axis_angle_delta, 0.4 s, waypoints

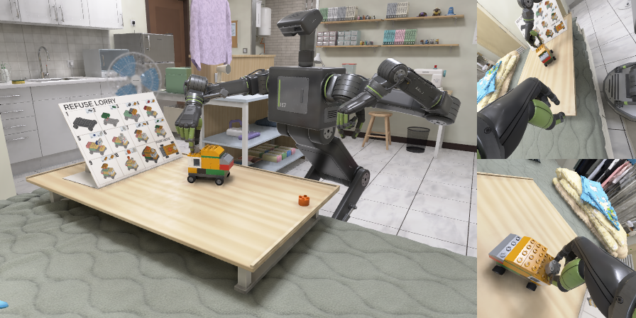R 574 -21 229, -3 0 -100, 82 58 -2, 15, tips 14 26 124, 15 66 125, 7 45 63, -10 43 56, -22 42 50. L 239 357 285, -1 0 -100, -64 76 0, 8, tips 15 -30 124, 15 -63 126, 6 -44 75, -10 -40 66, -22 -39 59. Base. Camera 1209 924 529, -63 -72 -29, -75 66 0

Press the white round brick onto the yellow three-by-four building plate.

right position: -0.2 -0.1 -0.9; rotation: -0.51 0.86 0.07 0.5; gripper: 0.0; thumb: 0.3 3.3 -1.2; index: 0.6 -3.2 -1.4; middle: 0.0 0.0 0.0; ring: 0.0 0.0 0.0; little: 0.0 0.0 0.0
left position: 0.0 0.0 0.0; gripper: 0.8; thumb: 0.0 0.0 0.0; index: 0.0 -0.1 0.0; middle: 0.0 0.0 0.0; ring: 0.0 0.0 0.0; little: 0.0 0.0 -0.1
base: 0.0 0.0 0.0
